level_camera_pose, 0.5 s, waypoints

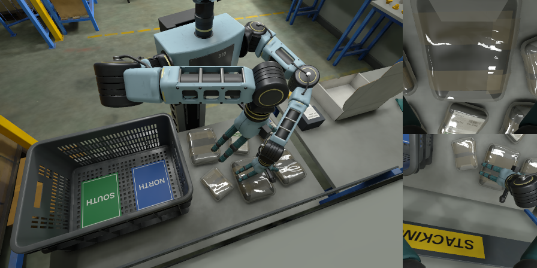R 134 479 280, 0 100 0, 85 0 52, 112, tips 19 -94 113, 19 94 113, -19 94 113, -19 -94 113. L 275 851 327, -1 100 0, -96 -1 -28, 112, tips 19 95 113, 19 -94 113, -19 -94 113, -19 94 113. Base. Camera 966, 1 84 54, 100 -2 0
R534620320500600500585500552112t500500500i500500500m500500500r500500500 L569713332499600500404499472112t500500500i500500500m500500500r500500500 B500500500

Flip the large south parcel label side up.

R537634323495600495555507584112t500521514i500479514m500479514r500521514 L571713346486599491402485487112t500475517i500523515m500523515r500477515
